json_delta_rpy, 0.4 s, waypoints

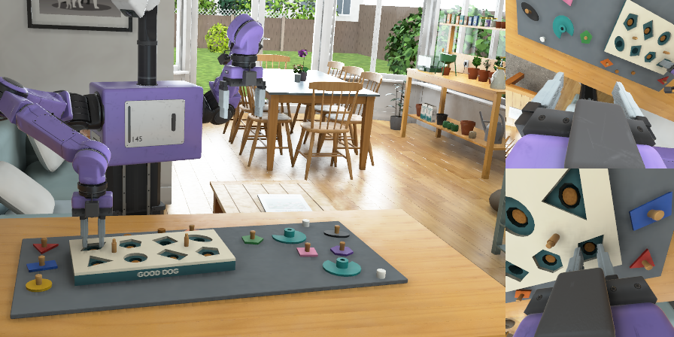R 533 -306 61, 0 0 -100, -29 -96 0, 29. L 531 94 367, 0 0 -100, 0 -100 0, 94. Base. Camera 1970 -671 658, -84 47 -26, 48 88 5

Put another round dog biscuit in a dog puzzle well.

{"right": {"position": {"x": 0.1, "y": 0.0, "z": 11.7}, "rotation": {"roll": 0.0, "pitch": -0.1, "yaw": 0.0}}, "left": {"position": {"x": -0.5, "y": -0.8, "z": 1.0}}}
